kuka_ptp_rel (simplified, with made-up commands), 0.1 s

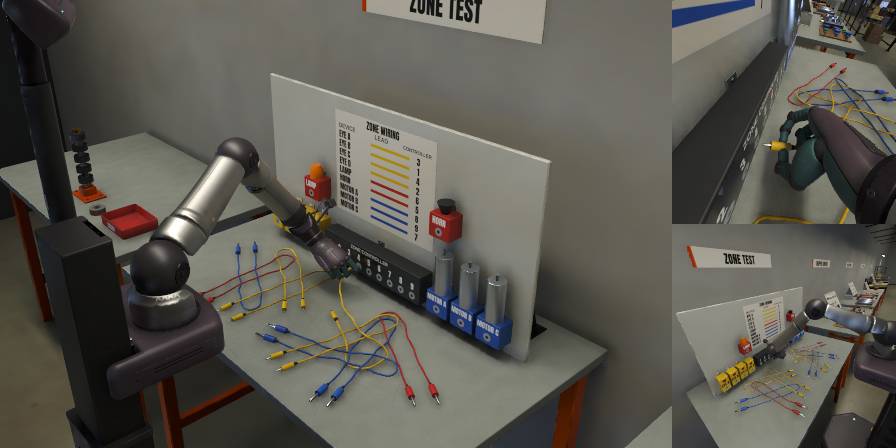R joints -28 71 -2 65 129 -60 -15, 671 134 50, 45 -5 -89, -11 -99 0, 1, tips 17 35 107, 24 55 108, 6 45 62, -10 43 55, -22 42 51. Torso joints 797. Base. Camera -451 -1191 1077, 56 69 -45, 77 -64 -2

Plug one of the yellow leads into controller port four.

PTP_REL {A1 0.51, A2 0.71, A3 0.64, A4 -1.86, A5 1.03, A6 -1.92, A7 -0.94}
